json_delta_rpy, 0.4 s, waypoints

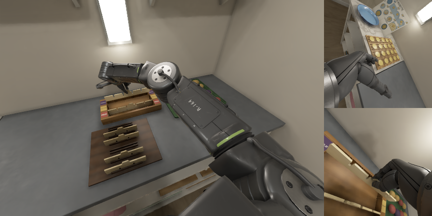R 728 -189 961, -7 -30 -95, 94 -35 4, 1, tips 13 31 104, 20 43 106, 5 45 104, -9 36 47, -18 35 43. L 422 606 1056, 69 -67 -25, -50 -70 50, 81, tips 13 10 103, 18 -89 104, 3 -90 105, -11 -90 102, -24 -88 86. Base. Head -33 42. Camera 124 -43 1359, 62 -40 -67, -54 -84 0

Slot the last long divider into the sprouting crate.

{"right": {"position": {"x": -1.4, "y": 0.5, "z": -11.1}, "rotation": {"roll": 0.4, "pitch": 0.4, "yaw": 3.1}, "thumb": {"thumb_x": 3.3, "thumb_y": 13.6, "thumb_z": -5.0}, "index": {"index_x": -1.2, "index_y": -4.2, "index_z": -2.1}, "middle": {"middle_x": 0.1, "middle_y": -4.0, "middle_z": -2.1}, "ring": {"ring_x": -0.1, "ring_y": 0.2, "ring_z": -0.1}, "little": {"little_x": 0.3, "little_y": 0.0, "little_z": -0.1}}, "left": {"position": {"x": -0.1, "y": 0.0, "z": 0.1}}, "base": {"forward": 0.0, "left": -0.1, "turn_left": 0.0}}
